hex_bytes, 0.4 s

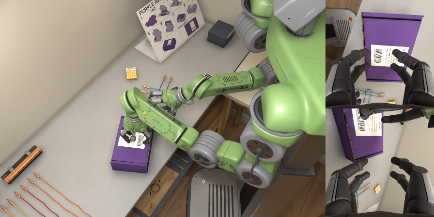R -52 1091 784, -76 64 8, -64 -77 7, 49, tips 18 -33 147, 18 32 147, -18 32 147, -18 -32 147. L -108 1131 664, 0 100 0, -100 0 9, 50, tips 19 35 147, 18 -31 147, -18 -32 147, -18 34 147. Base. Camera 2043, 0 81 58, 100 0 0

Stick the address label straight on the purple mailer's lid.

8047FF7FB8008008009AF800800800800800800800800800800800800C3F9197157FD7EE7029A5800800800800800800800800800800800800800800800
